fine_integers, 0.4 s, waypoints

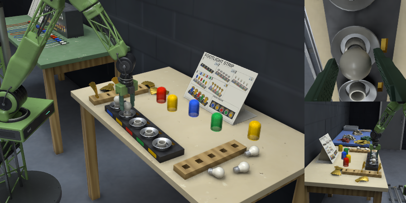R 680 77 86, 0 0 -100, 55 84 0, 57. Base. Camera 1202 -1546 959, -21 87 -44, 97 23 0
68024,7736,8567,-8980,-30066,58,5704,0,0,0

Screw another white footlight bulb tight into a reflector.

68009,7845,8553,-13193,-28476,-99,4103,5,-21,3
